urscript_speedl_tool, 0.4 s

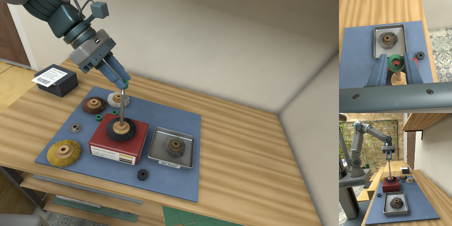R -60 292 385, 73 67 -12, -16 0 -99, 25. Camera 605, 16 70 70, 98 -22 0

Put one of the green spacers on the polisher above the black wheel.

speedl(in_tool([-0.043, 0.001, 0.040, 0.00, 0.00, 0.00]), a=5)
rq_move(220)
